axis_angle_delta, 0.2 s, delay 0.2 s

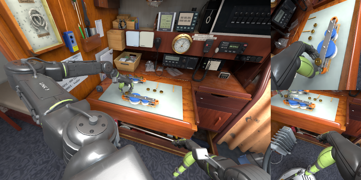R 281 141 64, -42 30 -86, 73 67 -12, 96, tips 15 -12 123, 21 106 124, 4 106 125, -13 107 122, -28 104 102. L 291 579 74, 0 1 -100, -100 7 0, 30, tips 15 -24 124, 24 -69 125, 6 -69 125, -10 -41 61, -22 -40 55. Base. Head 59 38. Camera 63 78 528, 40 67 -62, 86 -51 0

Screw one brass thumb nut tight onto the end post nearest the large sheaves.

right position: 0.0 0.0 0.0; rotation: -0.06 0.96 -0.27 0.1
left position: 0.0 0.0 0.0; rotation: 0.00 -0.01 1.00 24.1; gripper: 3.1; thumb: -0.1 0.0 0.0; index: 0.0 0.0 0.0; middle: 0.0 -0.1 0.0; ring: 0.0 0.1 0.4; little: 0.0 0.0 0.3
base: 0.0 0.0 0.0
